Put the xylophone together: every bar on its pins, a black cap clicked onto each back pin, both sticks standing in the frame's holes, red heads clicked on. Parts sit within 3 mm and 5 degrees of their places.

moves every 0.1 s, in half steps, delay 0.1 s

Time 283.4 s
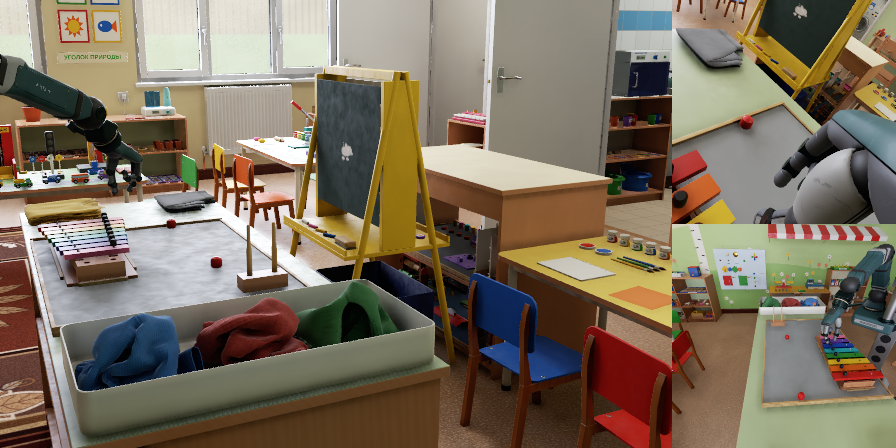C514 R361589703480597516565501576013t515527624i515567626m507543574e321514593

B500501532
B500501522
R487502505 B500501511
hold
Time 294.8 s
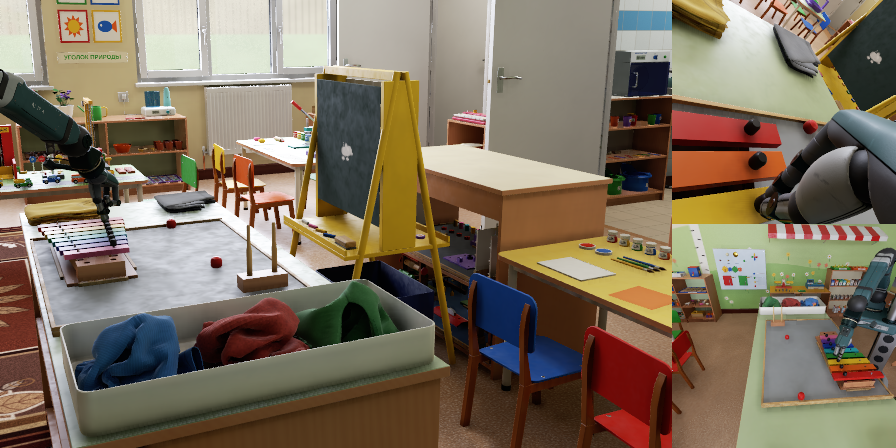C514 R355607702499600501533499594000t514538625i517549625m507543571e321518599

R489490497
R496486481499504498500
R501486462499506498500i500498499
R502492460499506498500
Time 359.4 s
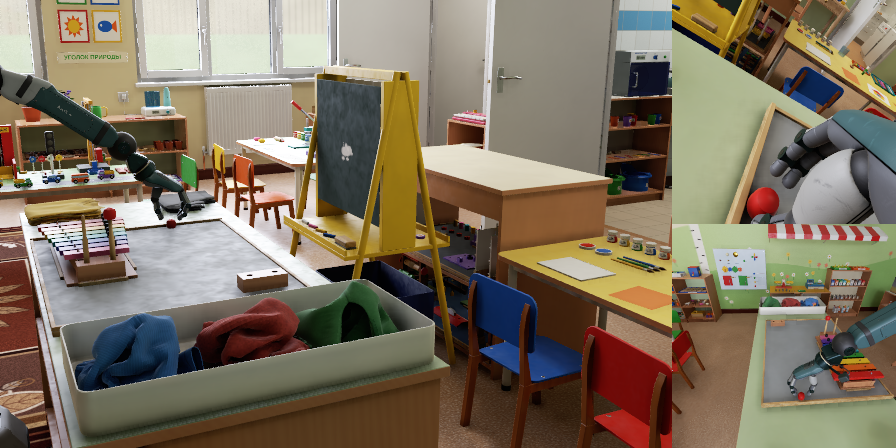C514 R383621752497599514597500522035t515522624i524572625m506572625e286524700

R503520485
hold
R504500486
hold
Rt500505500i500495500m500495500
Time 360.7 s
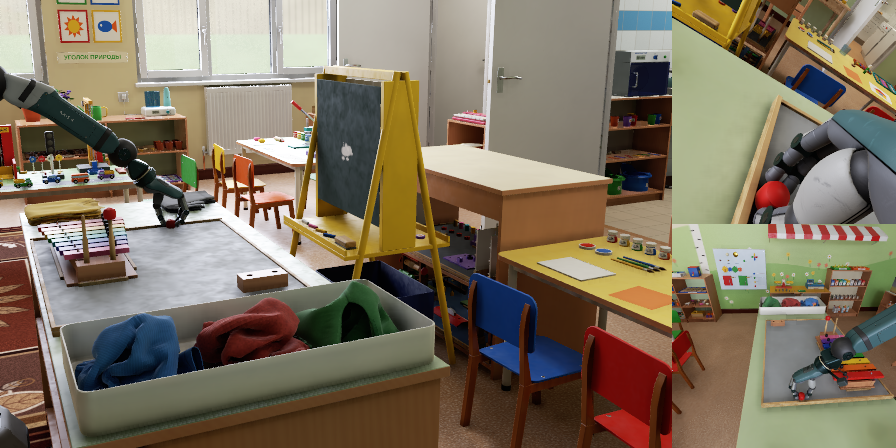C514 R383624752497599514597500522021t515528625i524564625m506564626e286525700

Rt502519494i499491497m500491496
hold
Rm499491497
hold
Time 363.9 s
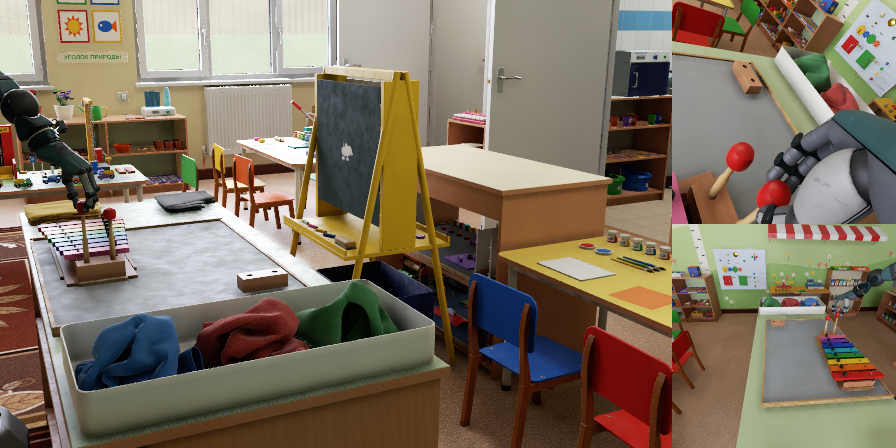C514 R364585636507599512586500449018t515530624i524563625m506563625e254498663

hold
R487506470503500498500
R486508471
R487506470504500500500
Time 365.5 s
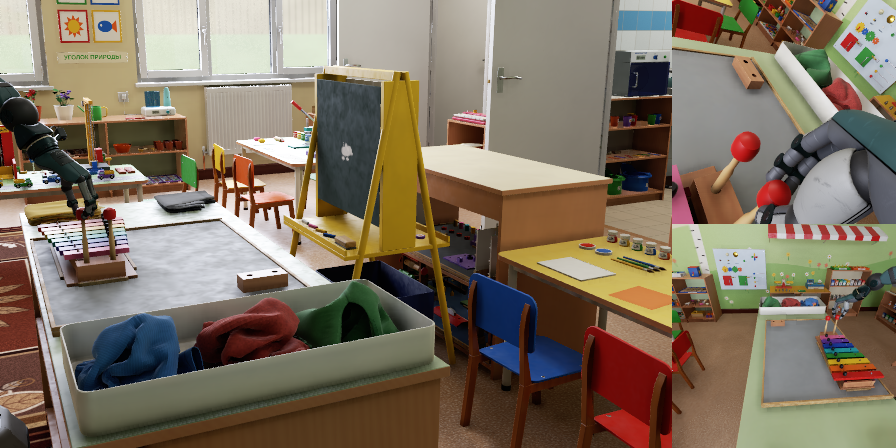C514 R364589636508599513585500448018t515530624i523563625m506563625e255499663

hold
hold
R489510469t500509498i499496499m500496499
R489508469t499500500i500499500m500499500
R490506471t500498500i500502500m500502500
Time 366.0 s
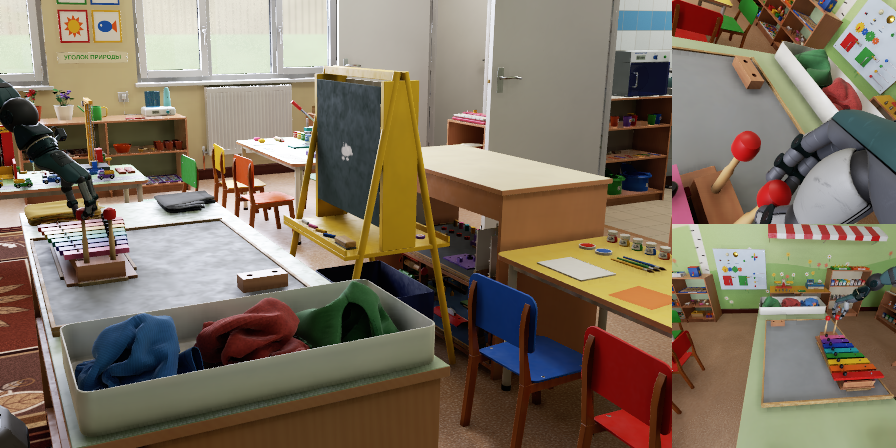C514 R364589636508599513585500448020t515529625i524563626m506563625e255499663

R490502471t500496500i500504500m500504500
R489488469t500495500i500507500m500507500
R489476469i500506500
R487474470t500498500i500503500m501503500
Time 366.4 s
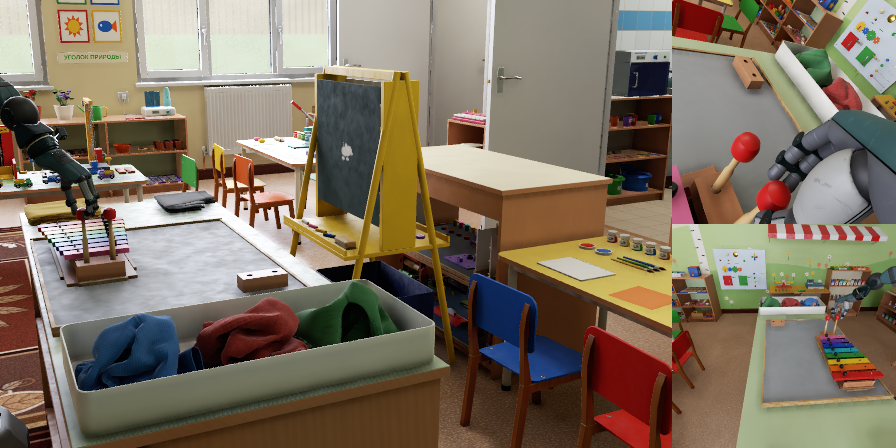C514 R364587636508599513585500448031t515524625i524570626m506570625e254498663

R490480471
R489488469
hold
hold
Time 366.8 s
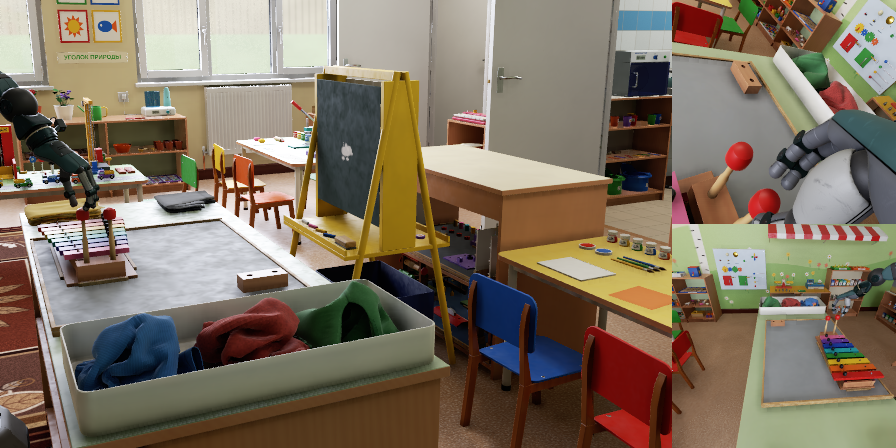C514 R364584636508599513585500448032t515523625i524571626m507570625e253498663

hold
Rt500513500i500487500m500488500
hold
Rt501505499i500497499m500498499
Rt502518494i499491497m499492496
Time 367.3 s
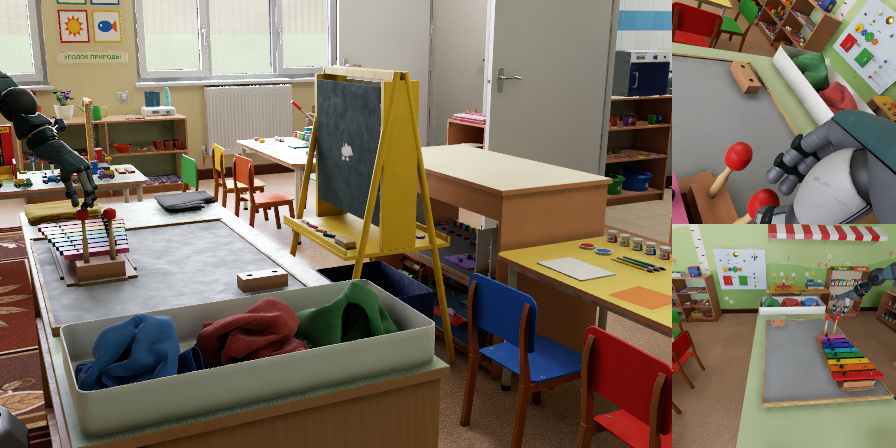C514 R364584636508599513585500448011t515533625i524560626m507560626e253498663

Rt501506498i499495499m500496499
Rt502518494i498488497m499489497
Rt503524487i497486494m499486494
Rt499493503i501503501m500502502
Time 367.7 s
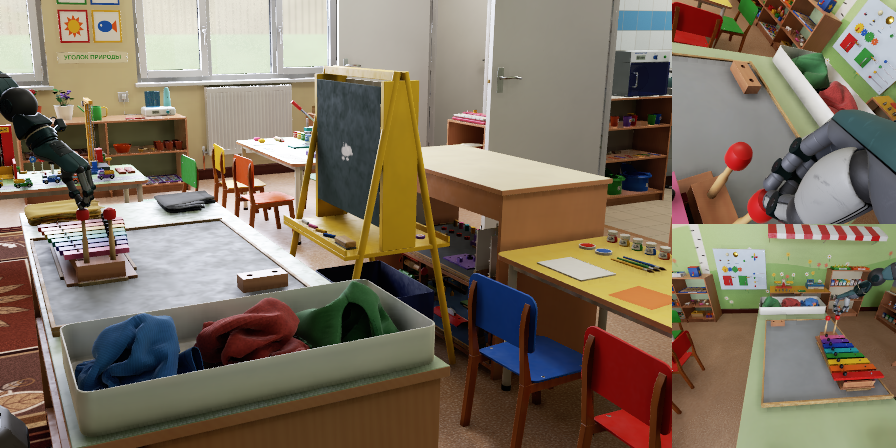C514 R364584636508599513585500448000t516545621i523554624m506553623e253498663

R490502471502496499500t500491503i501502501m501505503
R490502471500494500500t499490504i501503501m501506503
R490502471498490501500i501502501
R490502471497488502500
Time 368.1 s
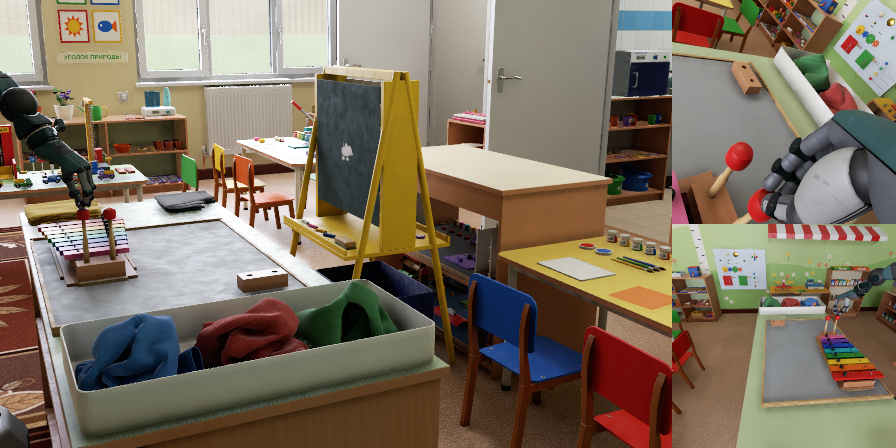C514 R364584636507599512586500449004t515538624i523557625m506556625e253498663

R490502471497488502500
R490502471497488502500m500502501
R490502471497488502500
R490502471497488502500
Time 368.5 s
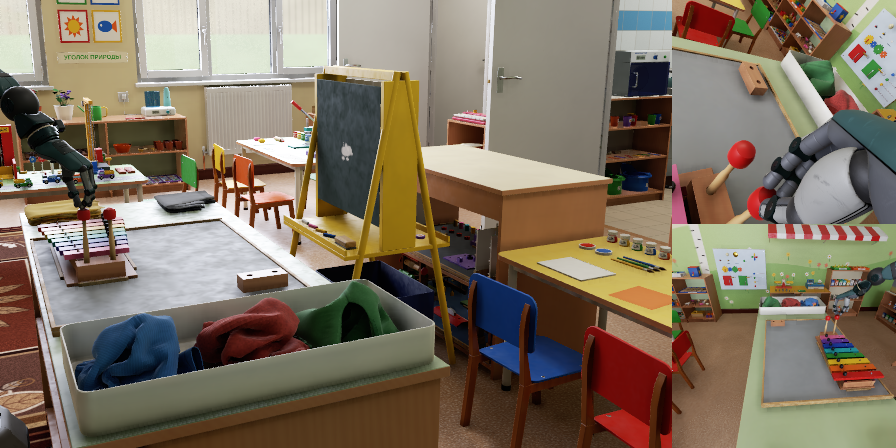C514 R364583636504600507590500456006t515536624i524558626m506557625e254498663

R490502471497488502500
R490502471497488502500
R490502471497488502500
R490502471497488502500
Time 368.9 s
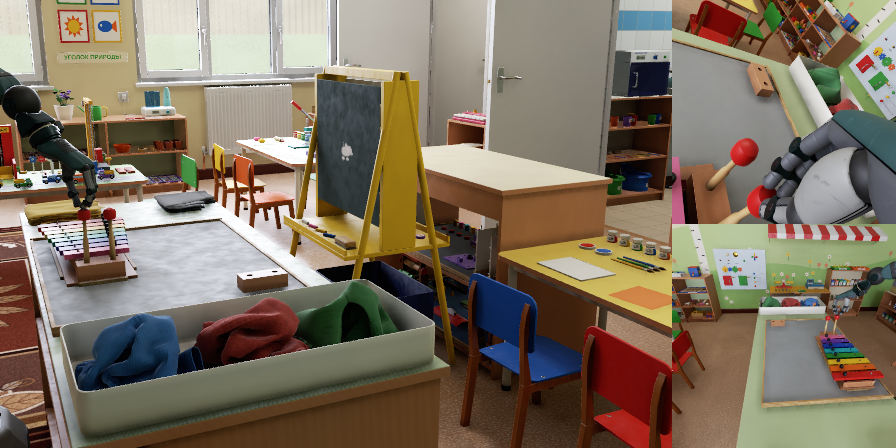C514 R364583636502600503593500462006t515536624i524558626m506558626e254498663

R490502471497488502500
R490502471497490502500
R490506471498492501500m500499500
R490516471
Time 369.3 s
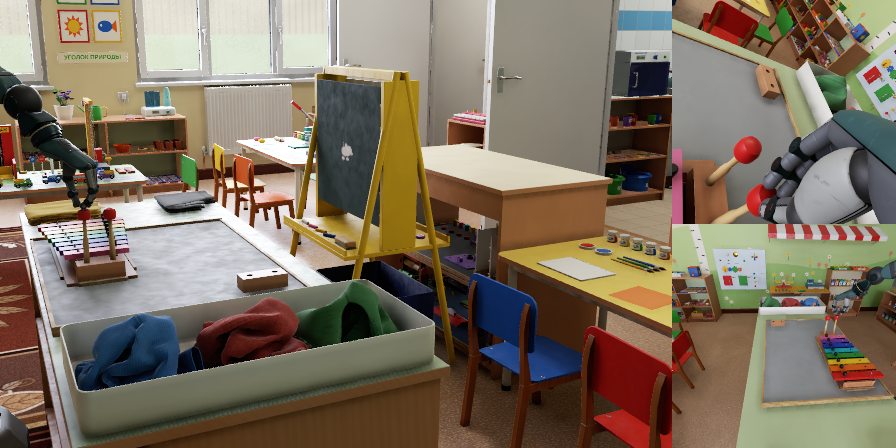C514 R364583636499600499595500468007t515536624i524558626m506558626e254498663

R490526471
R490532471503498501500
R488530472m501505503
R488526472m501507504
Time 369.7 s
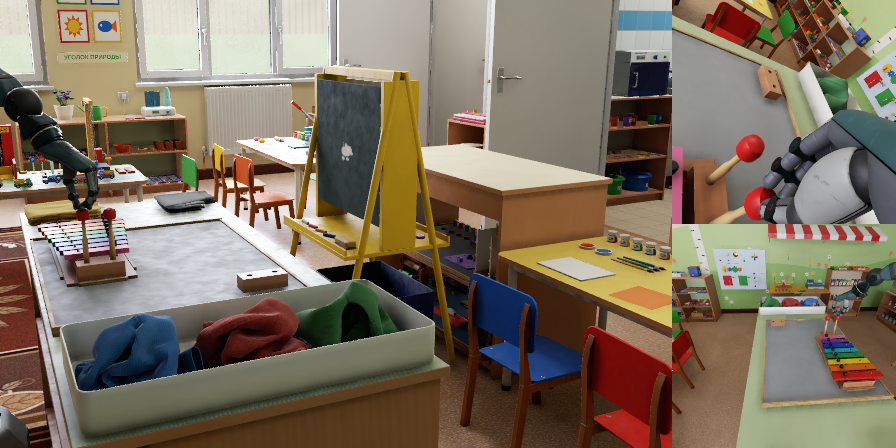C514 R364586636500600498595500469004t515536625i524558626m506552622e255499663

Rm501508505
Rm501509506
Rm501510506
R487508470t500488500i500512500m501525506
R487480466t501475499i500522500m501536504
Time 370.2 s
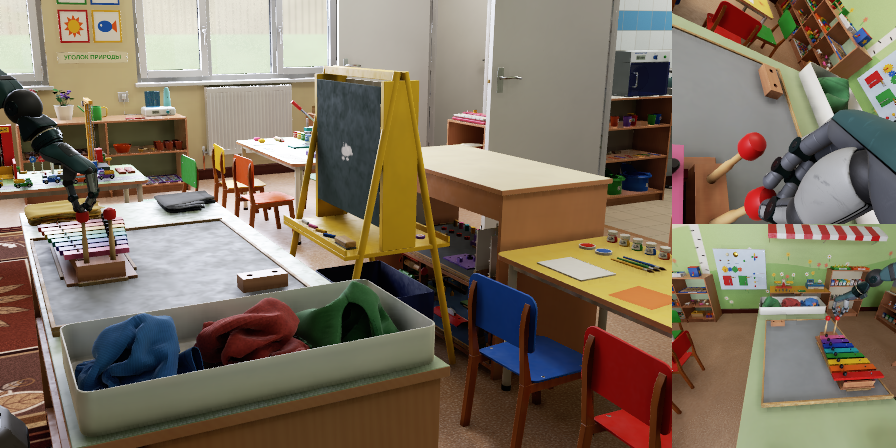C514 R364586636500600498595500469005t515535625i524558626m506553622e255499663

R480462442504506500500m500536502
R468454405503514498500t500488500m499515499
R454462378503518498500t499498500m499497499
R450470367502520499500m500491499
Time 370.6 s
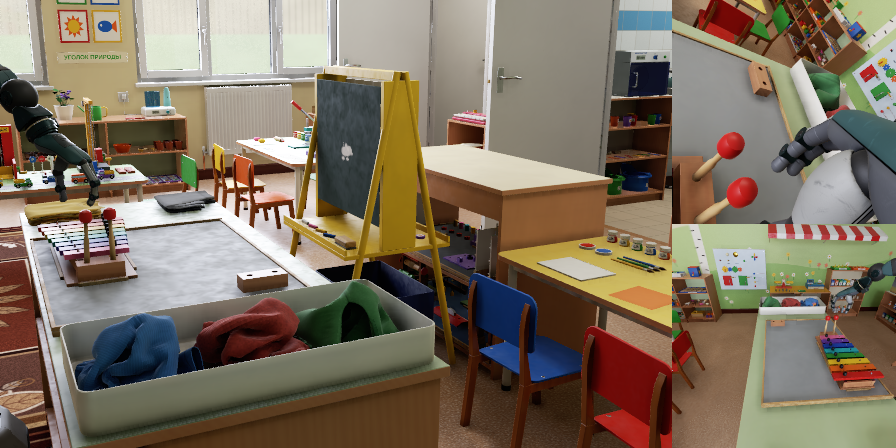C514 R361578628499600499593500463056t516513624i524579626m506589626e252498662

R453474377502518499500
R458480397502512499500t500501500m500496500
R468490421502508499500
R476498447
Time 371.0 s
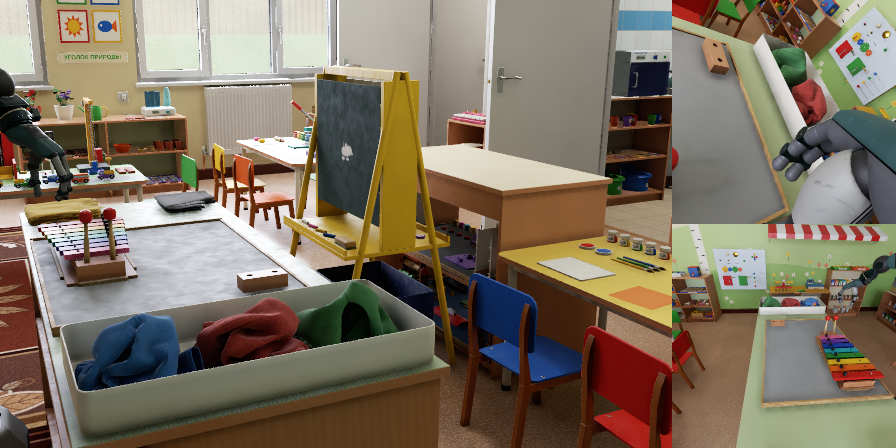C514 R355573611499600499588500452051t515514624i524580626m506580625e251498659

hold
R482502469
hold
hold
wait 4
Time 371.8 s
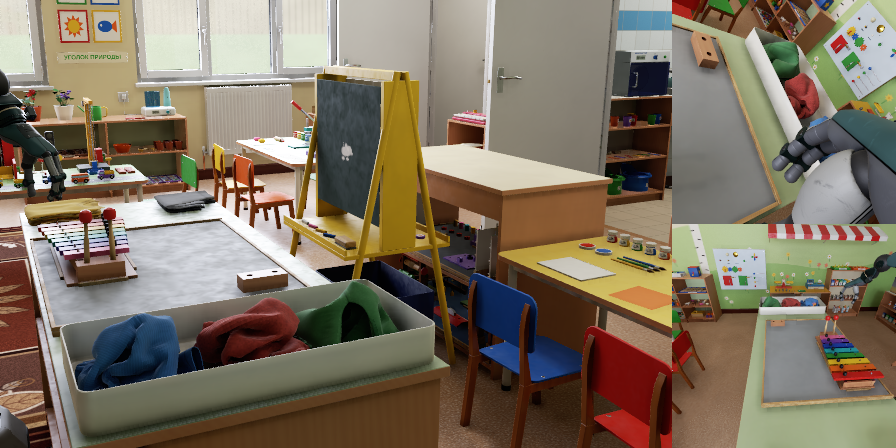C514 R355573610499600498587500451050t515514624i524580626m506579625e251498659

hold
R493512492503492498500t500503500i500498500m500498500
R503522517503488498500t501512499i499493499m500494499
R510528536503484501500t500505500i499497500m500497500
R511530542503482501500t500498500i500501500m500501500
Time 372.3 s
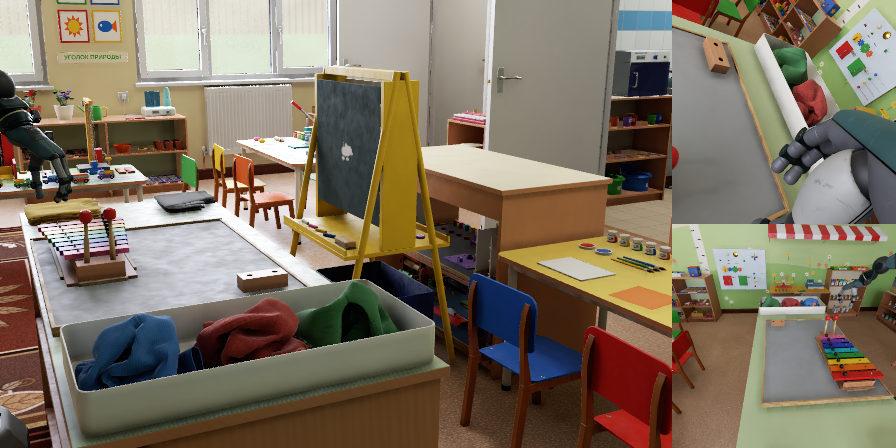C514 R358576617499600498590500456038t516522624i523575625m506575625e252498660

R513530546503482498500i500502500
R515532545503484498500
R512532537503484498500
R509532523504486500500
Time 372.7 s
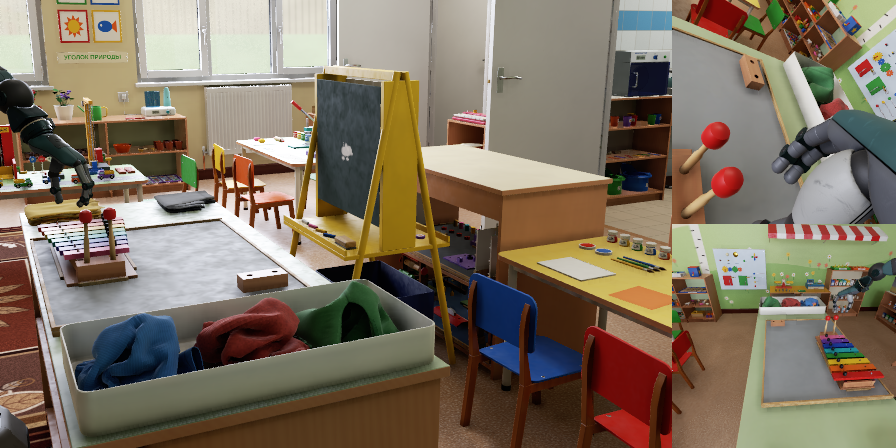C514 R362582631499600498594500466046t515516624i523577625m506578625e254498662

R500534504
R495536487
R490532478
R486522476
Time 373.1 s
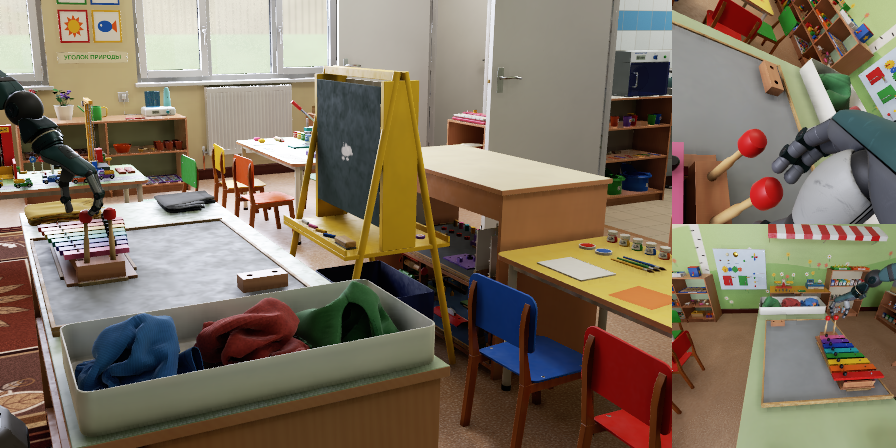C514 R364588636499600499595501468046t515516624i523577625m506578625e256499663

R487512473502496499500
hold
hold
hold
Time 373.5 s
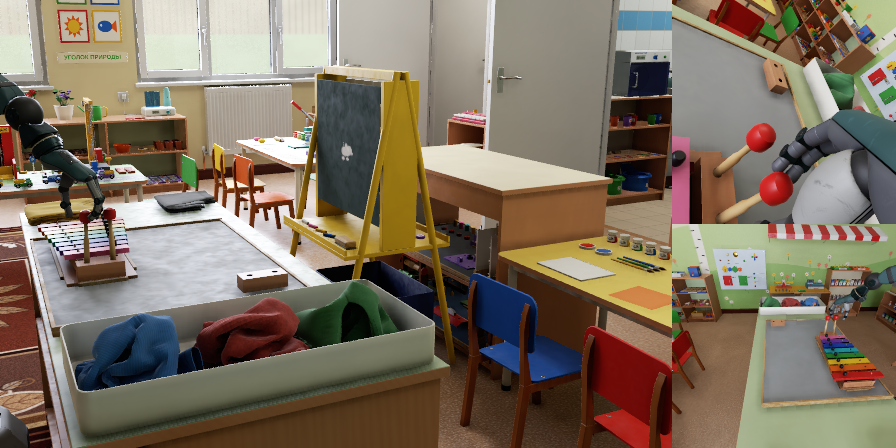C514 R363590636499600498595501469046t515516624i523577625m506578625e257499663

Rt500506500i500495500m500495500
hold
Rm500495500
Rt500504500i500496500m500495500
Rt500503500i500496500m500495500
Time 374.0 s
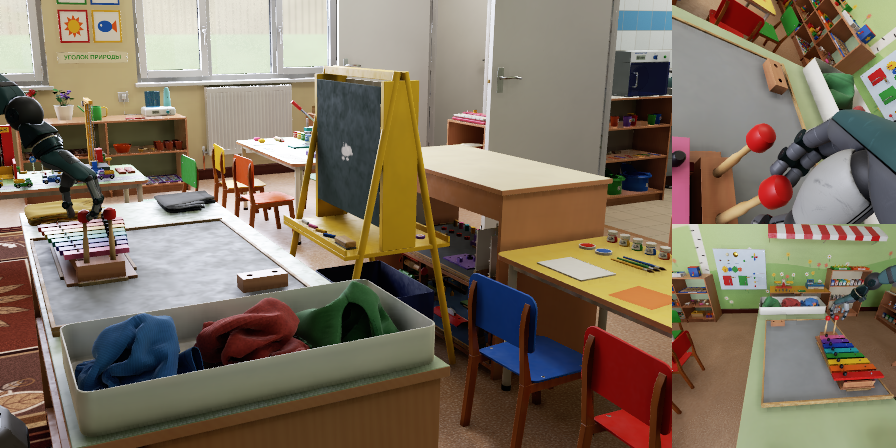C514 R363590636499600498595501469034t515522624i523571625m506571625e257499663

Rt500503500i500496500m500495500
Rt500504500i500496500m500495500
Ri500496500m500495500
Rt500504500i500496500m500495500
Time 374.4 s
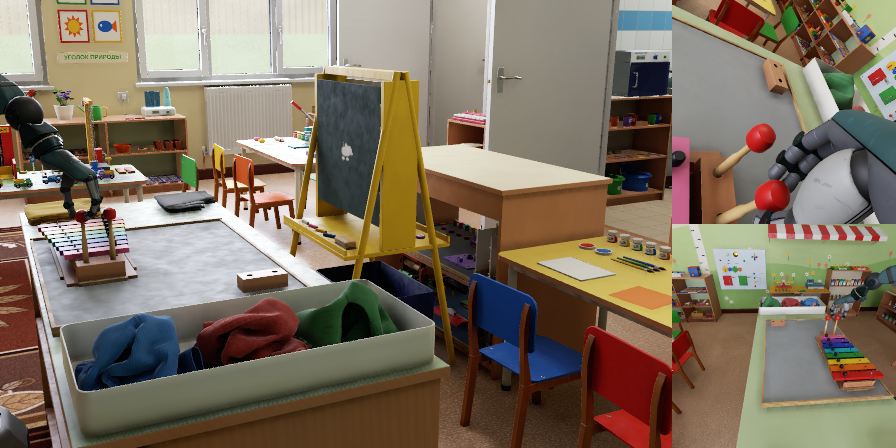C514 R363590636499600498595501469024t515526624i523566625m506565625e257499663

Rt500504500i500496500m500495500
Rt500499500i500495500m500500499
Rt500503499i500499500m500499499
Rt500506498m500498499
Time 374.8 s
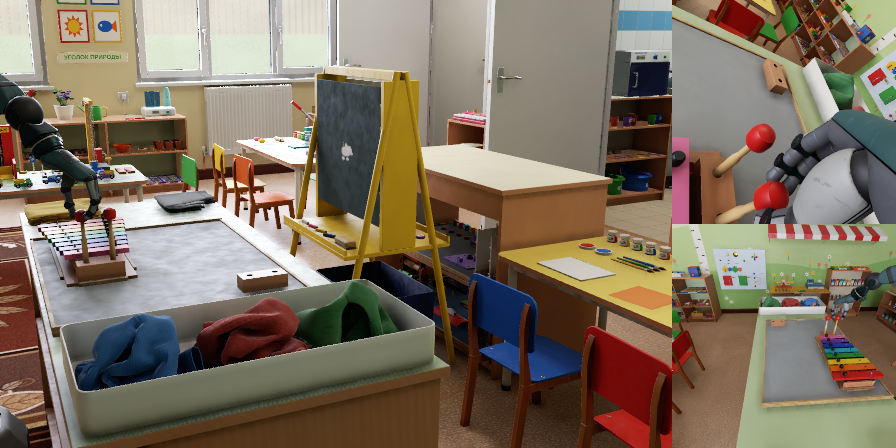C514 R363590636499600498595501469022t515526625i524563626m506563625e257499663

Rt500506499m500498500
Ri500498499
Rm500497499
hold
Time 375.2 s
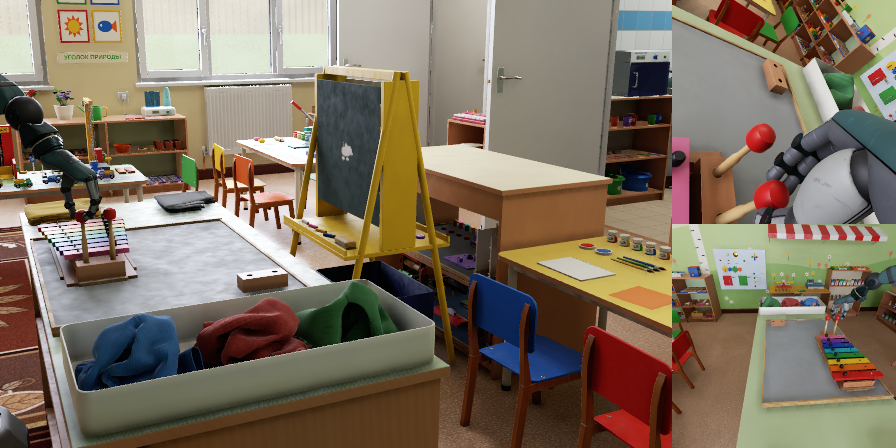C514 R363590636499600498595501469021t515527624i524564625m506563625e257499663

hold
Rt500502500i500499500m500499500
R490504471t500499500i500501500m500501500
Rt500498500i500503500m500503500
Rt500496500i500505500m500505500
R490490471t500493500i500508500m500510500
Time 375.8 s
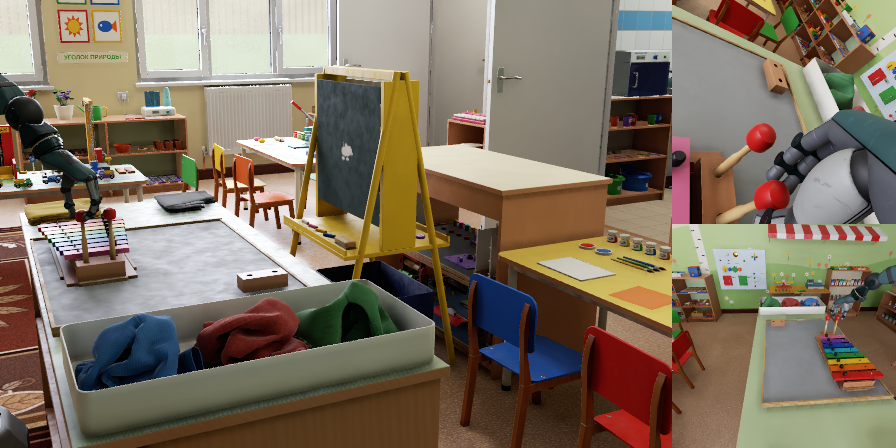C514 R363590636499600498595501469025t515525624i524566625m506565625e257499663

R489470469t500495500m500508500
R489458469
R489464469m500501500
R490478471
